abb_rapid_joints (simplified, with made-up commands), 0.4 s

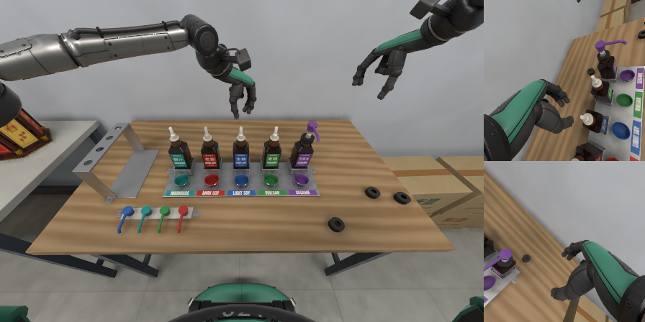R joints 121 66 -99 86 94 -68 10, 576 -353 332, 0 1 -100, 98 20 0, 72, tips 15 3 124, 24 90 126, 6 90 126, -10 40 66, -21 39 59. L joints 111 28 -98 85 95 -54 13, 572 -1 260, -1 1 -100, -71 70 1, 28, tips 15 -25 125, 23 -69 126, 6 -68 125, -10 -40 66, -22 -39 60. Torso joints 265. Base. Head 0 41. Camera 124 0 518, 68 0 -73, 0 -100 0
T_ROB_R: MoveAbsJ [120.6,65.9,-99.2,86.4,93.7,-67.5,9.6], v10, fine, tool0;
T_ROB_R: g_MoveTo 72.1;
T_ROB_R: Set_thumb [14.5,3.3,124.3];
T_ROB_R: Set_index [24.0,90.3,125.7];
T_ROB_R: Set_middle [6.2,90.5,125.5];
T_ROB_R: Set_ring [-10.1,40.2,65.9];
T_ROB_R: Set_little [-21.4,38.7,59.4];
T_ROB_L: MoveAbsJ [110.6,28.3,-98.4,84.5,95.3,-54.5,13.3], v10, fine, tool0;
T_ROB_L: g_MoveTo 28.1;
T_ROB_L: Set_thumb [14.8,-25.0,124.9];
T_ROB_L: Set_index [23.5,-68.5,125.8];
T_ROB_L: Set_middle [6.2,-67.8,125.3];
T_ROB_L: Set_ring [-10.1,-40.0,66.1];
T_ROB_L: Set_little [-21.7,-38.6,59.9];
Set_torso [264.9];
Set_base [0.0,0.0,0.0];
Set_head [-0.1,41.4];

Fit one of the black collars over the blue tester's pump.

T_ROB_R: MoveAbsJ [120.9,66.3,-99.1,87.0,93.7,-67.7,9.7], v150, fine, tool0;
T_ROB_R: g_MoveTo 72.3;
T_ROB_R: Set_thumb [14.5,3.6,124.3];
T_ROB_R: Set_index [24.0,90.5,125.7];
T_ROB_R: Set_middle [6.2,90.7,125.5];
T_ROB_R: Set_ring [-10.1,40.1,65.9];
T_ROB_R: Set_little [-20.7,38.8,59.0];
T_ROB_L: MoveAbsJ [110.8,28.7,-98.4,85.2,95.2,-54.5,13.7], v150, fine, tool0;
T_ROB_L: g_MoveTo 28.0;
T_ROB_L: Set_thumb [14.8,-25.1,124.9];
T_ROB_L: Set_index [23.4,-68.4,125.7];
T_ROB_L: Set_middle [6.2,-67.9,125.3];
T_ROB_L: Set_ring [-10.2,-40.5,65.6];
T_ROB_L: Set_little [-21.5,-38.7,60.0];
Set_base [48.5,0.0,0.1];
